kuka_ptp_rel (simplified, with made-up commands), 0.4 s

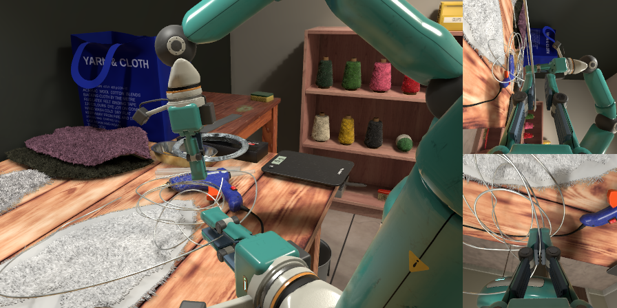R joints 2 40 83 -15 64 19, 533 -217 144, -12 12 -99, -22 -97 -9, 1. L joints 12 48 125 -75 -70 -92, 506 34 180, 47 -88 0, 0 0 100, 14. Torso joints 523. Camera 504 452 446, -5 -93 -37, -100 6 -2

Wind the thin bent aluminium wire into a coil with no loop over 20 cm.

R: PTP_REL {A1 0.12, A2 0.09, A3 -0.14, A4 0.05, A5 0.04, A6 -0.16}
R: GRIP(0.0)
L: PTP_REL {A1 3.93, A2 -1.26, A3 1.73, A4 -3.80, A5 -1.21, A6 -0.22}
